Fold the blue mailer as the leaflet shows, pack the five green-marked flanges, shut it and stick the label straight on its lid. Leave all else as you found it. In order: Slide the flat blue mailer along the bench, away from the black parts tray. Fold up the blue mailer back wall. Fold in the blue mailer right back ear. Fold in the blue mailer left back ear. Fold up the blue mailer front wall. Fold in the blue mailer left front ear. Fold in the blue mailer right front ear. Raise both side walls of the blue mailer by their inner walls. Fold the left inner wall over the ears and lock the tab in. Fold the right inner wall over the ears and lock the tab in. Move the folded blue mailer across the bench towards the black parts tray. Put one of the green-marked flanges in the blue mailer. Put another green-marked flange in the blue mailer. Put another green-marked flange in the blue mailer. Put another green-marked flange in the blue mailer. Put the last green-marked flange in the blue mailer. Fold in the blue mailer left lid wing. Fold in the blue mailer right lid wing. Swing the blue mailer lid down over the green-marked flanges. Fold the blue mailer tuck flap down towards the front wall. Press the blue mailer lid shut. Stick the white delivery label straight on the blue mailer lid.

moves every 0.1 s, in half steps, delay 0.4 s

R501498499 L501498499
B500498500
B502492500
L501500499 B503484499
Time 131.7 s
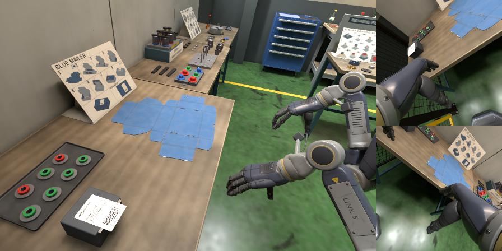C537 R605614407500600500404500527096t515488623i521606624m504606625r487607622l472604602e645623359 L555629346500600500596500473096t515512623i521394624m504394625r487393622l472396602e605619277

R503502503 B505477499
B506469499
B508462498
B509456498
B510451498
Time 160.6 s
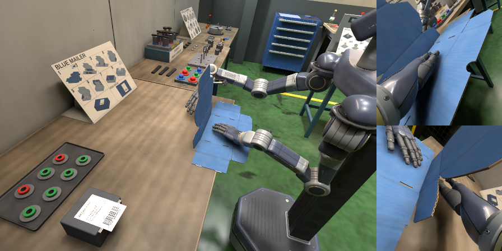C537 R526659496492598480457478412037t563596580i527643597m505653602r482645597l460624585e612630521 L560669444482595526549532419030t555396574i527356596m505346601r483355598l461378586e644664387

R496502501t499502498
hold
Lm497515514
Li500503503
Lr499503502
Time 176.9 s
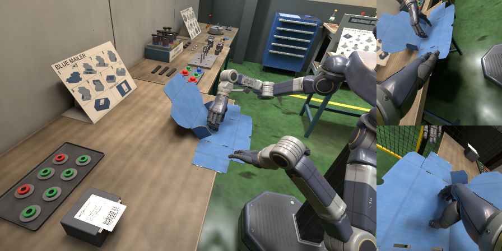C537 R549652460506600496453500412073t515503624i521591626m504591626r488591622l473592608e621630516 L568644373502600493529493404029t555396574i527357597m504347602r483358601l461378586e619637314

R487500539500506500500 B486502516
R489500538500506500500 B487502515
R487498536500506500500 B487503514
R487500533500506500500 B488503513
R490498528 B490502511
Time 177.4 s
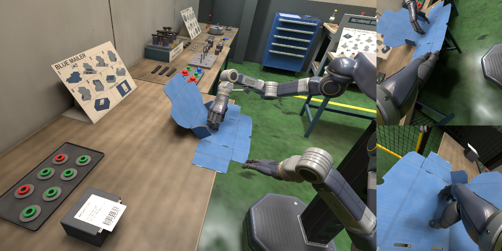C537 R549652460506600497453500412073t515503624i521591626m504591626r488591622l473592608e624628511 L580644362502600493536493407029t555396574i527357597m504347602r483358601l461378586e637637306

R492498524501504501500 B492501510
R492500521 B493501508
R496500517500502500500 B494501506
R500500511500502500500 B496501504
R500498506 L503498500 B498501503
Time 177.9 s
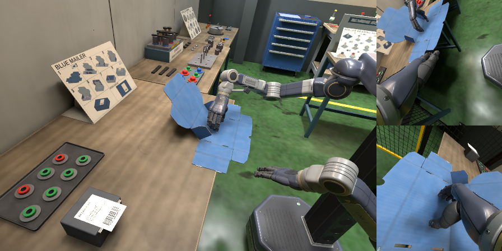C537 R549652460506600496453500412073t515503624i521591626m504591626r488591622l473592608e625627508 L588644355503600493540493409029t555396574i527357597m504347602r483358601l461378586e646637302

hold
hold
hold
hold
R503500500 L492498515503506500500
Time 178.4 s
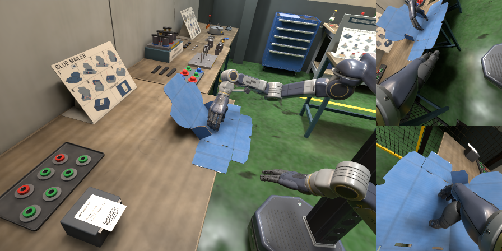C537 R549652460506600497453500412073t515503624i521591626m504591626r488591622l473592608e626626506 L592644352503600493542493409029t555396574i527357597m504347602r483358601l461378586e651637301

R503506500 L477498534504512502500
R503512500 L459500559508522503500
R503516500 L444500581511530503500
R503522500 L440500594514534503500
R503528503 L442504597517534504500
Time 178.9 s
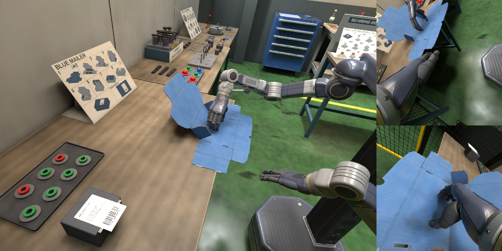C537 R549652460506600497453500412073t515503624i521591626m504591626r488591622l473592608e626626506 L591644354503600494540494409029t555396574i527357597m504347602r483358601l461378586e650637301

R503532503m500502501 L470518588517530504500e452502539
R503534503 L504532578517526504500e487522531
R504536504m499503502 L544548563518518502500e532552525
Rm499504502 L573562552520512501500e568574524
Rt500502500m499505502 L582572547520510501500e587580529
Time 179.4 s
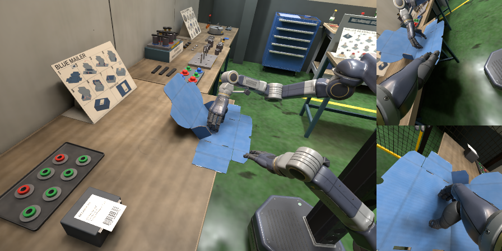C537 R549654460504600496453499412073t515502624i521591626m504589624r488591622l473592608e626627506 L577644375500600505514505401029t555396574i527357597m504347602r483358601l461378586e630634310

Rt500502501 L576576550520510501500
Rt500503501m499506503 L553580555521504499500
L527580562521498499500
L500566571518492499500
Rm500507503 L479546574516486499500
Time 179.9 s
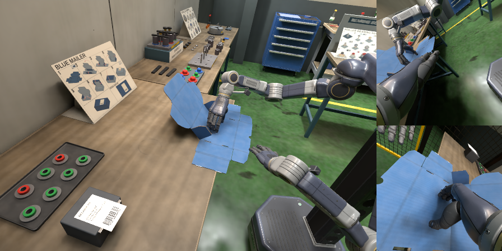C537 R549654460504600497453499412073t515502624i521591626m504589624r488591622l473592608e626627505 L590659393501598522497522402029t555396574i527357597m504347602r483358601l461378586e641648317

L472526561511484498500
Rt501502500 L473510541507486499500
Rm499507502 L484500521
R503536503 L493498507501496501500l499499499
Rm499508502
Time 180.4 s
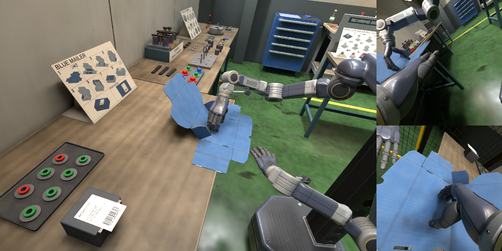C537 R549653460503600497453499412072t515503625i521591626m504589625r488591622l473592608e626627506 L595678413499591540502540409029t555396574i526357597m504347602r483358601l461378586e656662333

hold
hold
hold
Rm499508503 L494500500
Rm499509503 Le491494490
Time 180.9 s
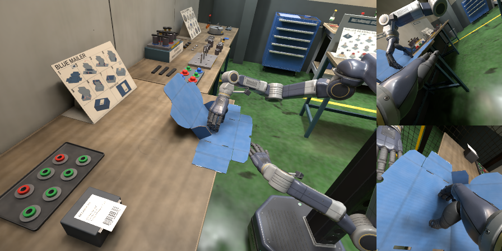C537 R549653460503600496453498412072t515503624i521591626m504590625r488591622l473592608e626628506 L592678417497591542507542410029t555396574i527357597m504347602r483358601l460377585e656662334

L494500500
R501536501502500493500m499509502
hold
Rm499510502 Ll500501500
L497496503
L496484504499498499500
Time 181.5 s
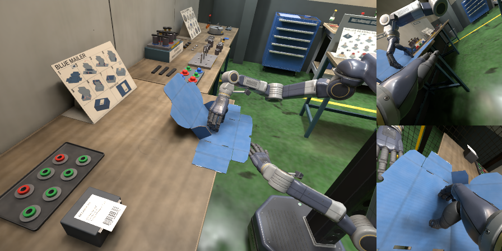C537 R549653460503600496453498412072t515503624i521591626m504590626r488591622l473592608e626628506 L591678417496591542507543410029t555396574i527357597m504347602r483358601l460377585e655661333

L491468508
Rt500501501 L484452512497496500500l499499499
Rm499511501 L475440515492498500500
L465434516486502499500l499498499
L454438518483506499500
